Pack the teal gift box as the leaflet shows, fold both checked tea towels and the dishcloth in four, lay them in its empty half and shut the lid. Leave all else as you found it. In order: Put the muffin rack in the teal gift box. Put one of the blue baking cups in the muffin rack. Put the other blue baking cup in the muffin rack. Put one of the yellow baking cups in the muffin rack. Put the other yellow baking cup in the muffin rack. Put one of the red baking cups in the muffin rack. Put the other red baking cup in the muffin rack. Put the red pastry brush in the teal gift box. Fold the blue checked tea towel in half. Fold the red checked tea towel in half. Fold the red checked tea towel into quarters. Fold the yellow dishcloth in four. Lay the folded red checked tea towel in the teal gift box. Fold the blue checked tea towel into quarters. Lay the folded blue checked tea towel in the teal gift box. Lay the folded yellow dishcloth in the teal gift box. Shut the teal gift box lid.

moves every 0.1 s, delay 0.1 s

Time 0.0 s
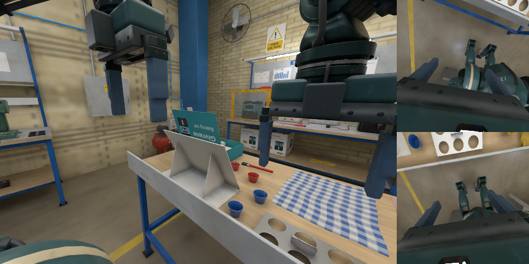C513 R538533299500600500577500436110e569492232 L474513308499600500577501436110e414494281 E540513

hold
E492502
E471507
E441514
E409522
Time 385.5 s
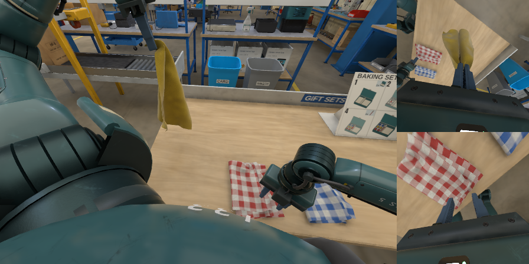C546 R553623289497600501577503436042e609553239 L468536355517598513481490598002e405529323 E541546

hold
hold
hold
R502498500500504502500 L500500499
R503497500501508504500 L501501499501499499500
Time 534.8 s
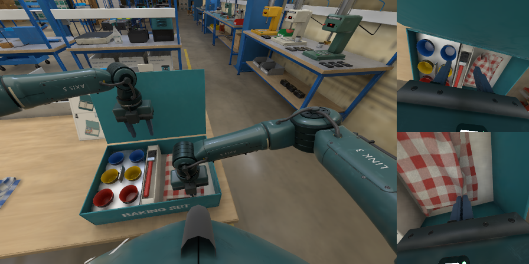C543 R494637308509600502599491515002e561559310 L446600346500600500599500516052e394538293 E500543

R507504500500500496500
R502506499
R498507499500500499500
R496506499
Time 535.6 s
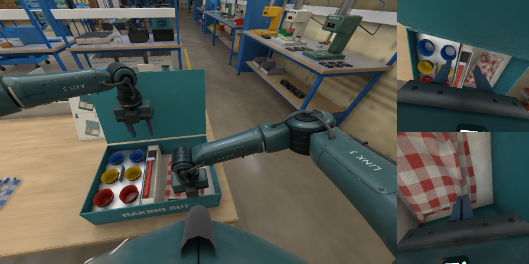C543 R495640308513599502598487515002e559560309 L446600346500600500599500516052e394538293 E500543

hold
R500500500500500500510
R501500500500500500505
R502500500500500499506
R503500501
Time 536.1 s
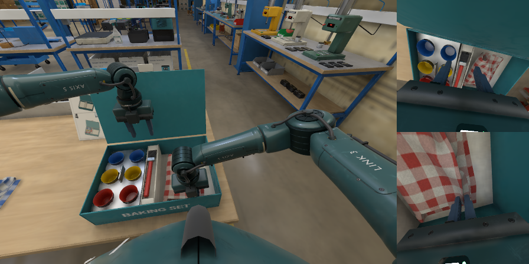C543 R495641308513599502598487515005e559560309 L446600346500600500599500516052e394538293 E500543

R504500501500499500520
R505499501
R505498500500500500512
R505497500
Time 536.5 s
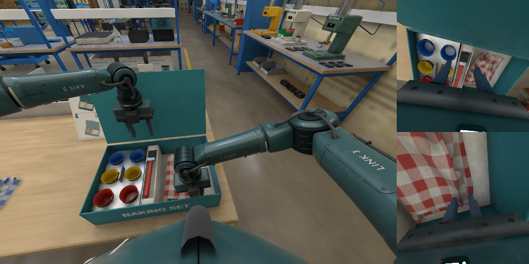C543 R498640308513599503598486515033e561560309 L446600346500600500599500516052e394538293 E500543

R504495501500500500505
R501486501
R498477501500500500503
R495470501
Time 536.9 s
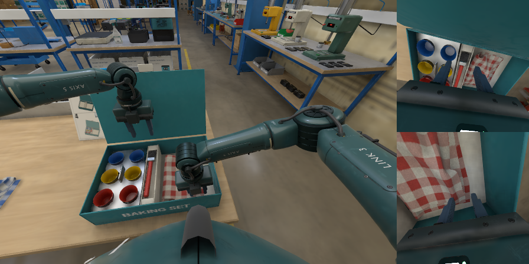C543 R498636309513599503598487515041e562558310 L446600346500600500599500516052e394538293 E500543

R493467500500500501503
R491467499500500502500
R490468500500500502503
R487469499499500503500
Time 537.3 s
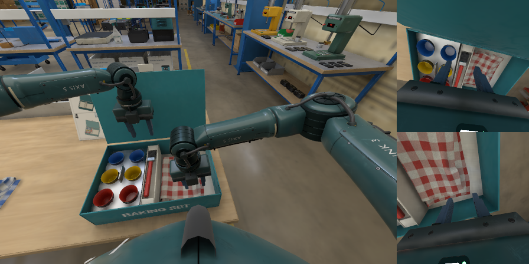C543 R494620309511599503598489515047e562549311 L446600346500600500599500516052e394538293 E500543

R485470499499500503503
R484471499499500503500
R484472498499500502500
R486478498500500502500
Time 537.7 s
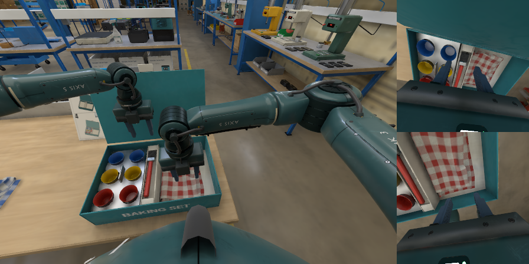C543 R489608309507600502599493515050e560545311 L446600346500600500599500516052e394538293 E500543

R490485499
R494492500
R498498500
hold
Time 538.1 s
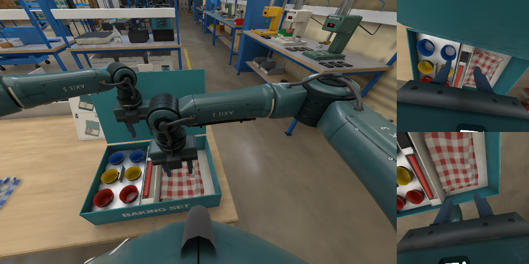C543 R485603308506600502599494515050e557542311 L446600346500600500599500516052e394538293 E500543

hold
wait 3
R501501500
hold
hold
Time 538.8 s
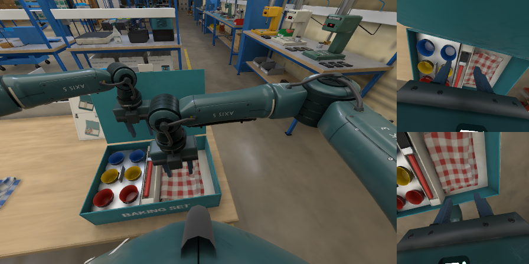C543 R485603308505600502599494515050e557542311 L446600346500600500599500516052e394538293 E500543

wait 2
B500502500
B500504500
B499506501
B499507501
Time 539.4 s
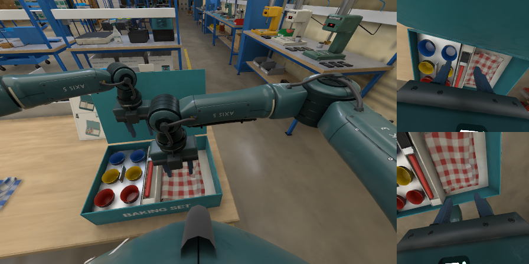C543 R485603308505600502599494515050e557542311 L446600346500600500599500516052e394538293 E500543

B499509501
B499511501
B498513502
B498515502
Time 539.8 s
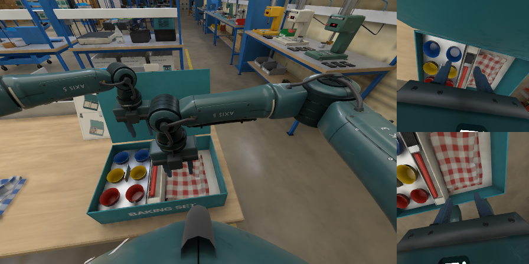C543 R485603308505600502599494515050e558542311 L446600346500600500599500516052e394538293 E500543

B498517502
B498519502
B498520503
B497522503
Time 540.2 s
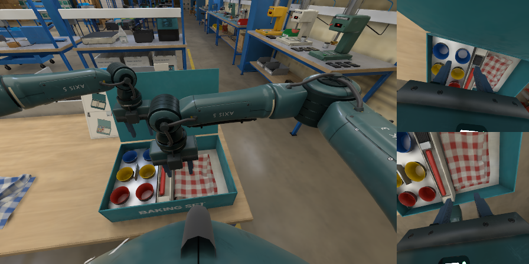C543 R485603308505600502599494515050e558542311 L446600346500600500599500516052e395538293 E500543

B497523503
B497525503
B497526503
B497528503
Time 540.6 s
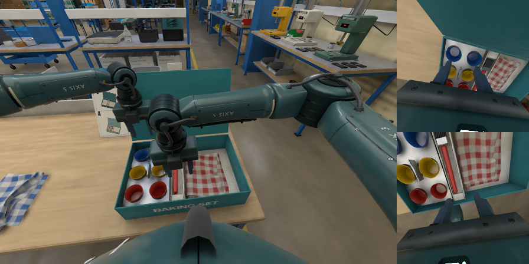C543 R485603308505600502599494515050e557542311 L446600346500600500599500516052e394538293 E500543

B497529503
B496531504
B496532504
B496533504
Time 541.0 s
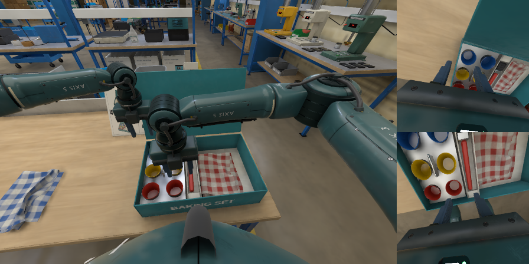C543 R485603308505600502599494515050e559542311 L446600346500600500599500516052e395538293 E500543

B496534504
B496535504
B496536504
B496537504
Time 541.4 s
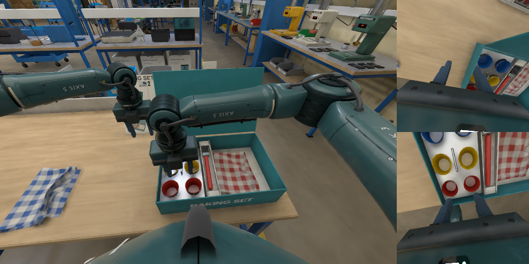C543 R485603308505600502599494515050e559542311 L446600346500600500599500516052e396538293 E500543

B495537505
B495538505
L500500500 B495539505
B496539504
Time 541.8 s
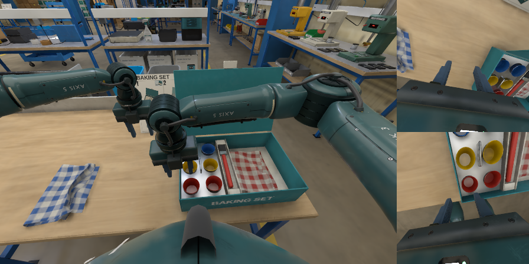C543 R485603308505600502599494515050e557542311 L446600346500600500599500516052e394538293 E500543

B496539504
B495540505
B495541505
B495541505
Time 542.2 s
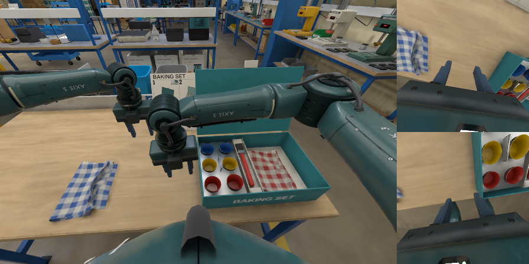C543 R485603308505600502599494515050e559542311 L446600346500600500599500516052e396538293 E500543

B495540505
B495540505
B495540505
B495540505
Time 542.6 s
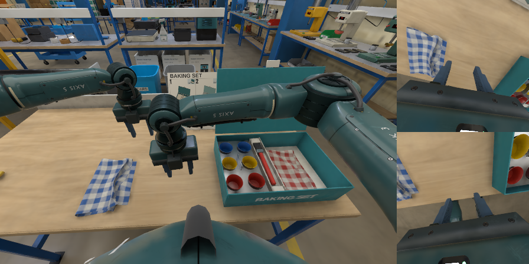C543 R485603308505600502599494515050e557542311 L446600346500600500599500516052e394538293 E500543

B496540505
B496540504
B495539504
B495538505
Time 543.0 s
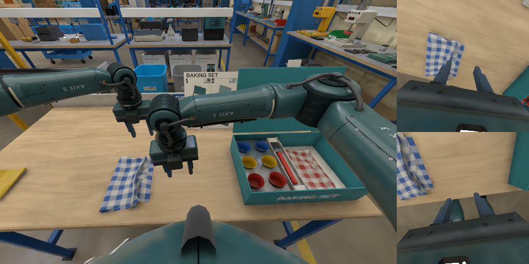C543 R485603308506600502599494515050e559542311 L446600346500600500599500516052e396538293 E500543

B495538505
B496537504
B496536504
B496535504
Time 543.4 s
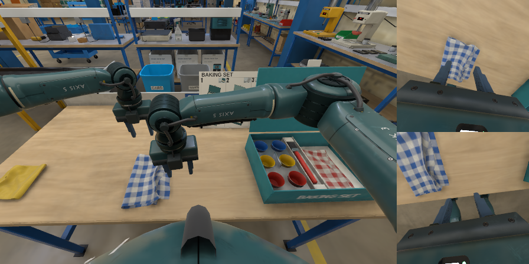C543 R485603308506600502599494515050e559542311 L446600346500600500599500516052e396538293 E500543

B496534504
B496533504
B496532504
B496531504
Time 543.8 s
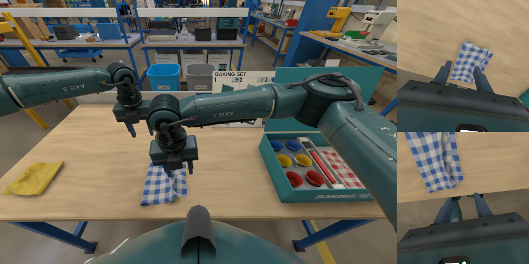C543 R485603308506600502599494515050e559542311 L446600346500600500599500516052e396538293 E500543

B497530504
B497528504
B497526503
B497525503
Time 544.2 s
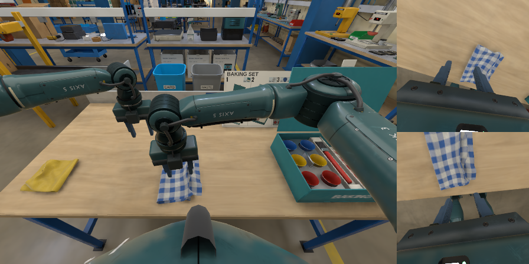C543 R485603308506600502599494515050e557542311 L446600346500600500599500516052e394538293 E500543

B497524503
B497522503
B498520502
B498519502
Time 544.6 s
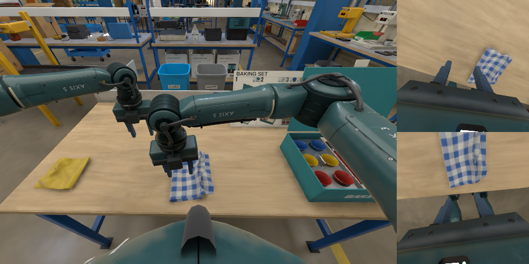C543 R485603308506600502599494515050e557542311 L446600346500600500599500516052e394538293 E500543

B498517502
B498515502
B498514501
B499512501
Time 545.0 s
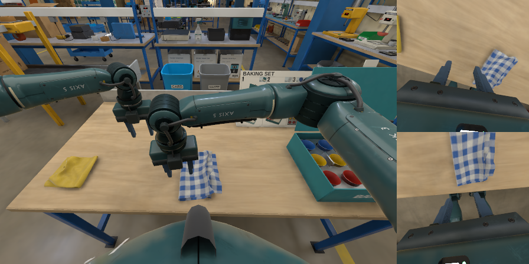C543 R485603308506600502599494515050e557542311 L446600346500600500599500516052e394538293 E500543

B499510501
B499507501
B499506501
B500504501
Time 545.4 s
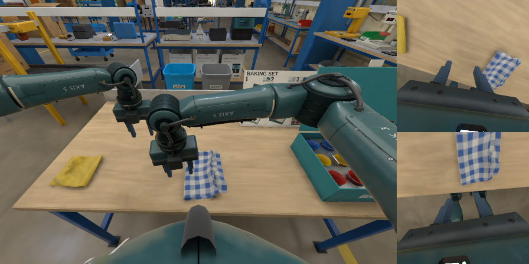C543 R485603308506600502599494515050e557542311 L446600346500600500599500516052e394538293 E500543

hold
hold
hold
hold
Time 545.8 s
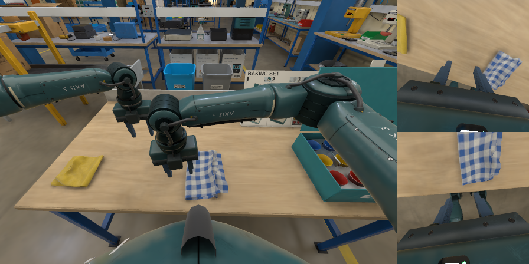C543 R485603308505600502599494515050e557542311 L446600346500600500599500516052e394538293 E500543

hold
R501504501500501500500 L507503504500501500500
R503508501500502500500 L515507508500502499500
R504513502500503500500 L522511511500503499500
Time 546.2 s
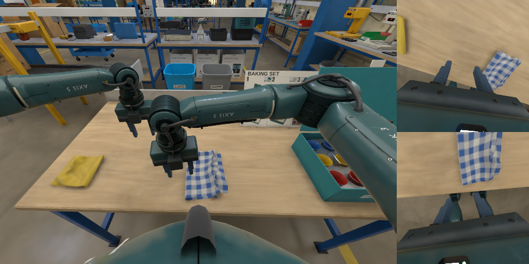C543 R486605308506600502599494514050e557543311 L449602348500600500599500514052e396538295 E500543

R504515502500503501500 L527514512500503499500
R504516502500503501500 L529516510500503499500
R504517502499503501500 L530516507501504499500
R504517503499504500500 L529517504501503499500
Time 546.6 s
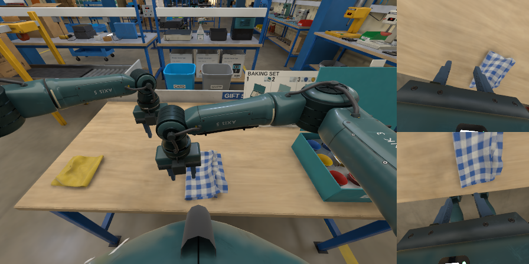C543 R487611309505600501599495510050e559546311 L460607352502600500600498510052e404541300 E500543

R504517503500503500500 L529517502500503499500
R504517503500503500500 L529518502500503499500
R504516503500503500500 L529519502
R504516503500502500500 L529520502501502499500
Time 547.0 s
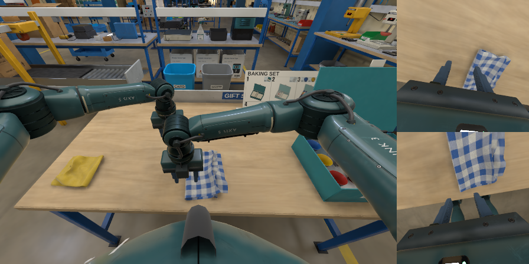C543 R489618310505600500600495505050e560550311 L473615353503600500600497505052e414546305 E500543

R503516503501502500500 L529520501501503499500
R503517503501503500500 L529520501500503499500
R503517503500503500500 L528521501500503499500
R503512503 L522517501
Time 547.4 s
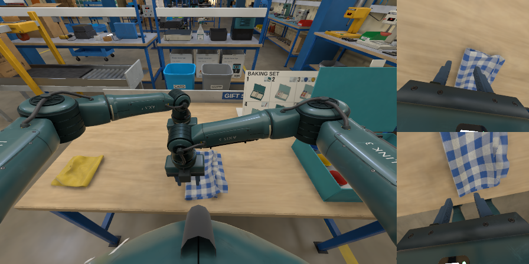C543 R490627312505600501600495501050e561554310 L487625354504600500600496501052e428553308 E500543

R502508502500501500500 L514512501
R501504501 L507506501500501500500
hold
R500500500
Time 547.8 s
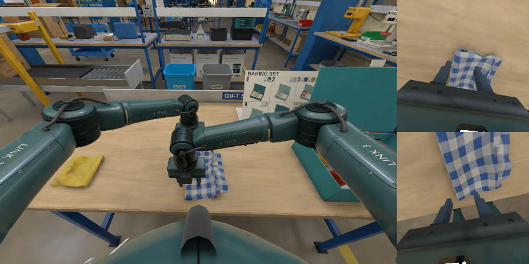C543 R491629312505600500600495500050e561556310 L491629355504600500600496499052e432555308 E500543

hold
R500501500 L499500500
R500505500 L499504500
R500510501 L499510500
R500516501 L499516500
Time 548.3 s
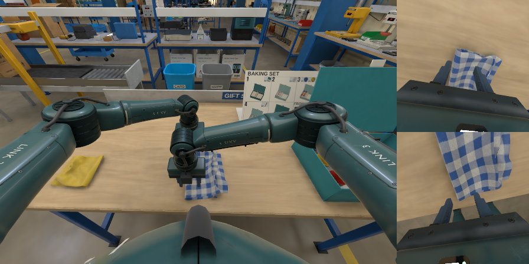C543 R491630312505600501600495500050e561557310 L491630355504600500600496499052e432556308 E500543

R500520500500500501500 L499519501501499500500
R500521500 L499521500
R500520500 L500520500
R499516500 L500516500
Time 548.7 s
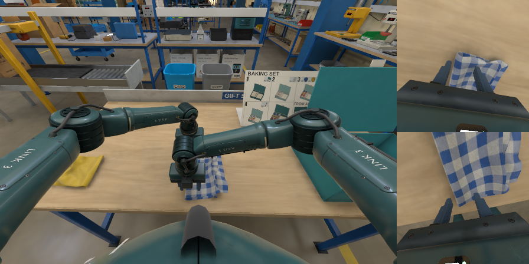C543 R491639312504600500600496500050e560562309 L490638355504600501600496500052e434561308 E500543

R500511500 L500511500
R500506500 L500506500
hold
hold
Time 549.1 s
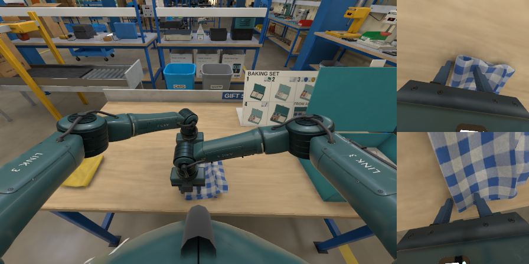C543 R491643312504600500600496500050e560563309 L490642355504600501600496500052e435562307 E500543

hold
hold
hold
R500499500
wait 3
R500501500 L500501500
R500502500 L500502500
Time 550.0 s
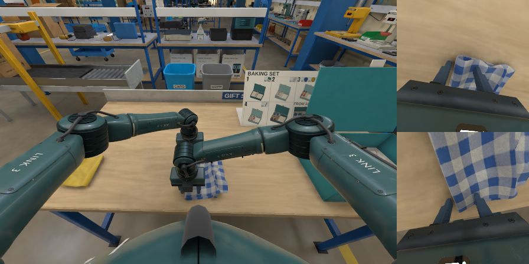C543 R491643312504600501600496500050e560563309 L490642355504600501600496500052e435562307 E500543

R500503500 L500504500
R500503500 L500504500
R500504500 L500504499
R500504500 L500504499
